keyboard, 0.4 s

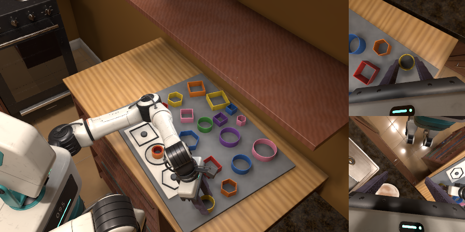R -94 738 207, 0 100 0, 21 0 98, 128. L 99 974 475, 36 93 -10, -27 0 -96, 52. Base. Camera 1911, 0 75 66, 100 0 0

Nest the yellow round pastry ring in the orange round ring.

L> a1 r24 w1 x3
